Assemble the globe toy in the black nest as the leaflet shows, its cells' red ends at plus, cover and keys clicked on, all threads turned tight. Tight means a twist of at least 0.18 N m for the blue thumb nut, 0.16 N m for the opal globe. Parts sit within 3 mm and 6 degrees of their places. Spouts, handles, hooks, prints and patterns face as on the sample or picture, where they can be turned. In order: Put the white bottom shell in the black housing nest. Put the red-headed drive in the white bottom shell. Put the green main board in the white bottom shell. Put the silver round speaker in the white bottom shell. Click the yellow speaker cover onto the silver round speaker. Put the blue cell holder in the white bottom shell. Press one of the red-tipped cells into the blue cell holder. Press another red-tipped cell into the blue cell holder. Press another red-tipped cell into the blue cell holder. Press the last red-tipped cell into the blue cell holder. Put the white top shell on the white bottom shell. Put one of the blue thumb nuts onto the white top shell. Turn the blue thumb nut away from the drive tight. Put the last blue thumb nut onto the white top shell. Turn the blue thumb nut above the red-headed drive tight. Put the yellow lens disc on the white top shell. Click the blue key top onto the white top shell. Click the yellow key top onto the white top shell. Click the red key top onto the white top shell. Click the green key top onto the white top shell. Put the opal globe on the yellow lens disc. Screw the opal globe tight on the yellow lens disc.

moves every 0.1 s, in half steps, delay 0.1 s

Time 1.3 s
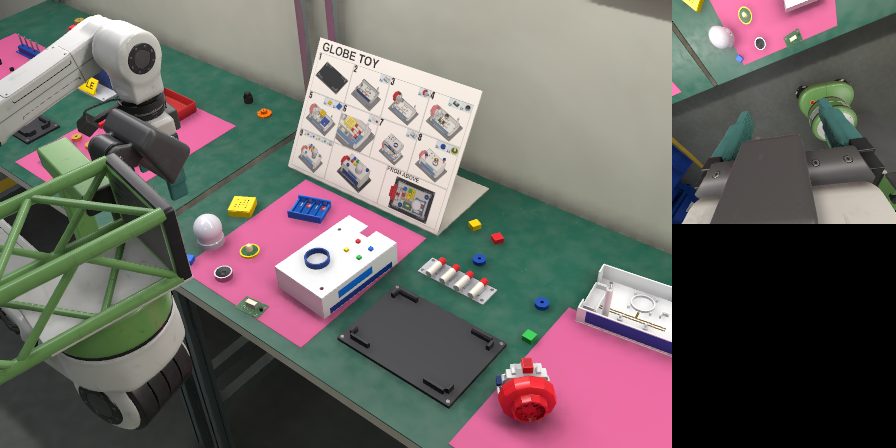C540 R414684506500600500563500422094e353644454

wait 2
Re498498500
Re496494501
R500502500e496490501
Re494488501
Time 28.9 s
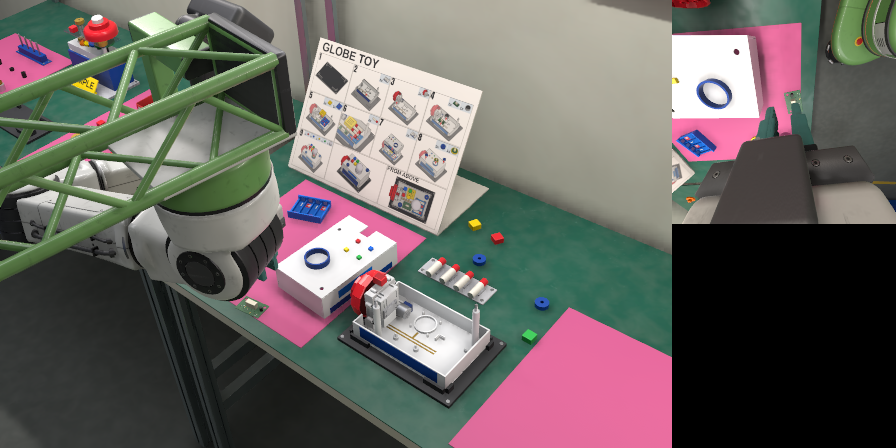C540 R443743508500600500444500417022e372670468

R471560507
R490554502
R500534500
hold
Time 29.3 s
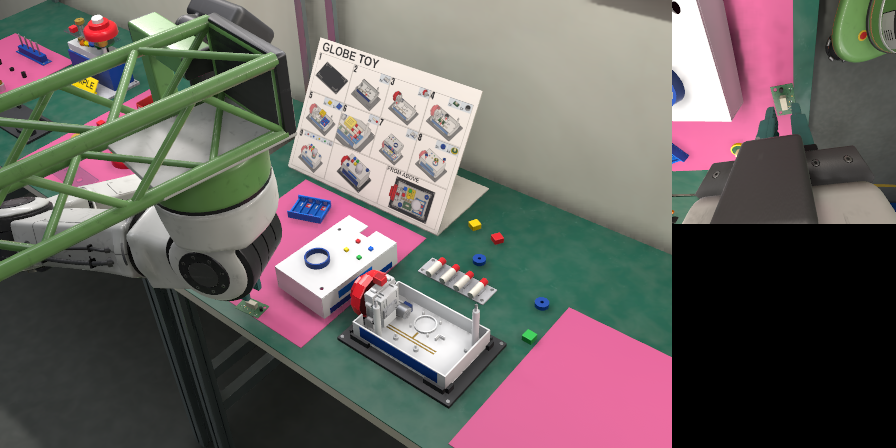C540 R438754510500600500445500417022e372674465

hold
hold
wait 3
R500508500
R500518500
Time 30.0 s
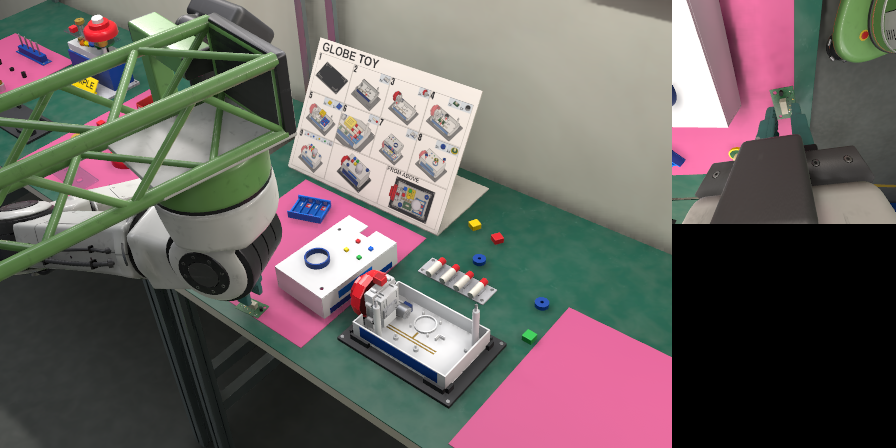C540 R438756510500600500445500417022e372676465

R500526500
R500526500
R500518500
hold
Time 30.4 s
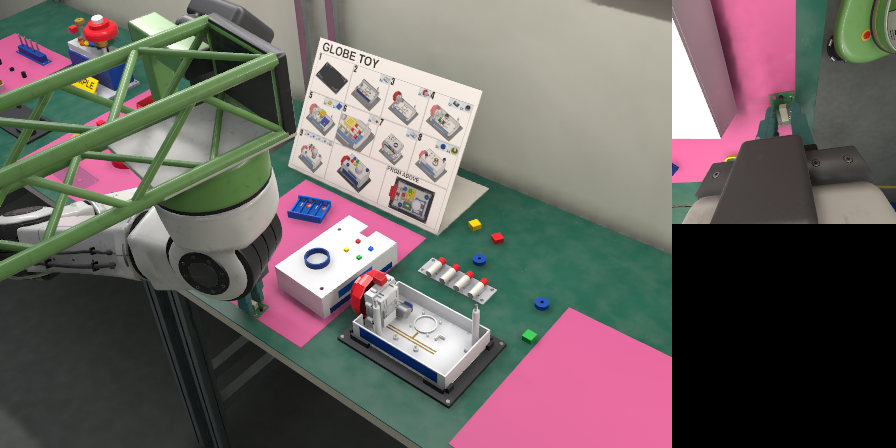C540 R438761510500600500445500417022e373678465

hold
R500498498500500498485
hold
R500500500
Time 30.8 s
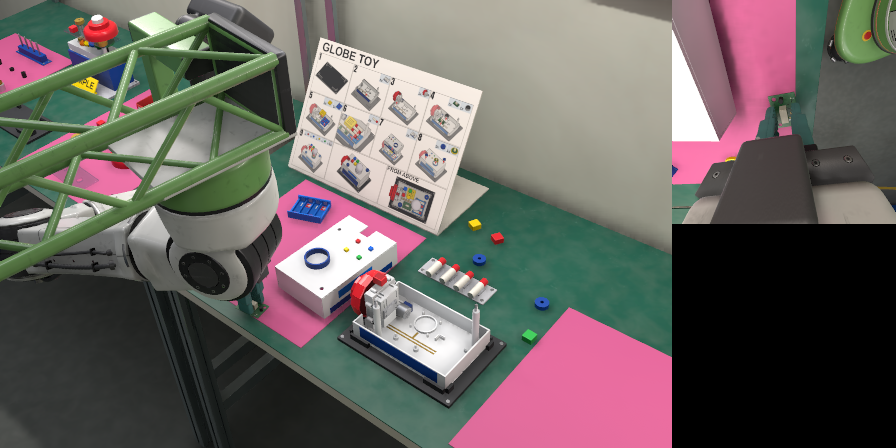C540 R438761510500600500445500417020e373679465

hold
hold
hold
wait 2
R500482500
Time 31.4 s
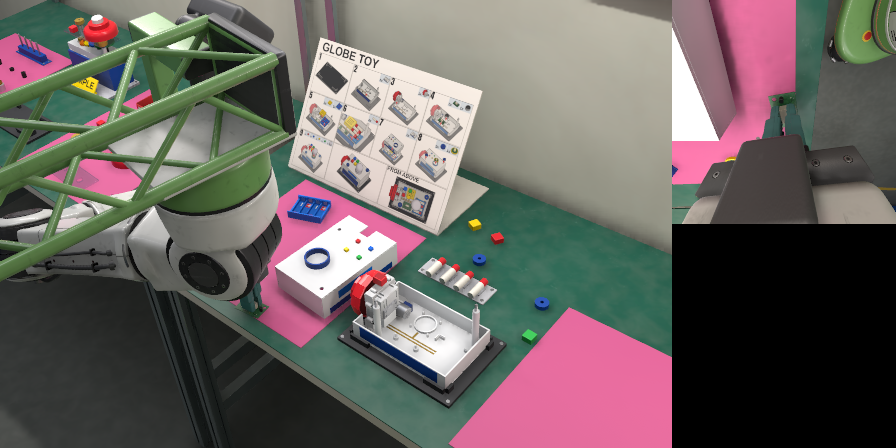C540 R438761510500600500445500417009e373679465

R500460500
R502442500
R508434497
R534432484
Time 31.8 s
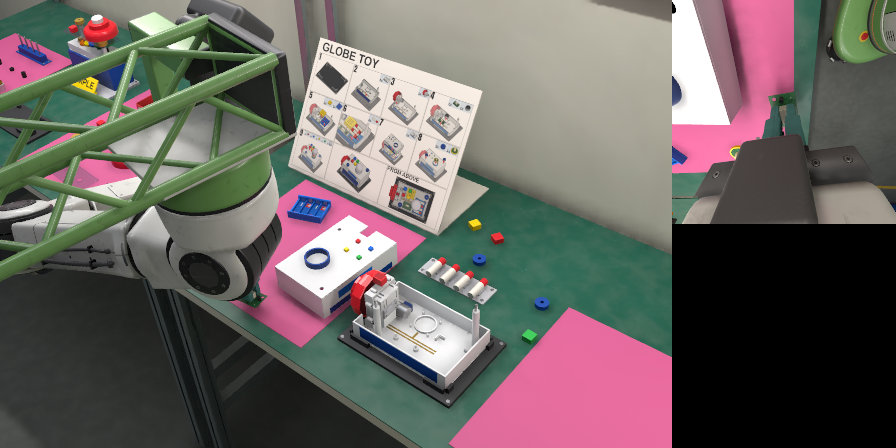C540 R438753510500600500445500417009e372675465

R564436470500504500500
R586436460500506500500
R596434457500506500500e544482580
R603438453498506500500
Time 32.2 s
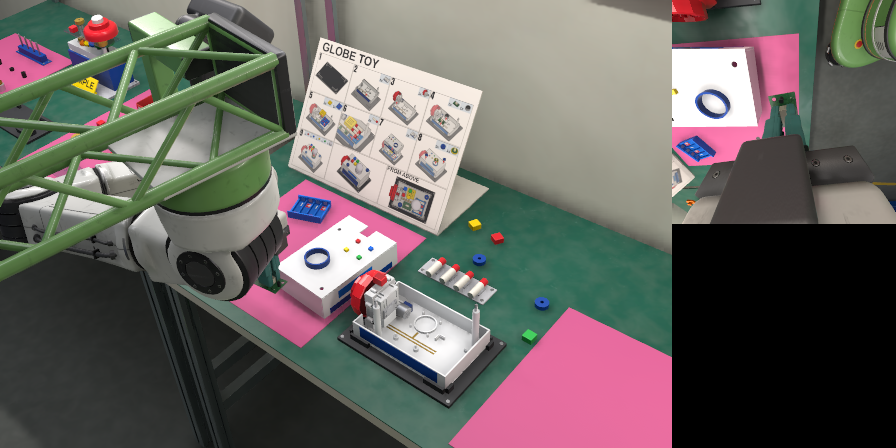C540 R452739503500600501442501418009e374670472

R609444450498506500500
R613454448500506500500
R615464447500506500500
R617480447500506500500
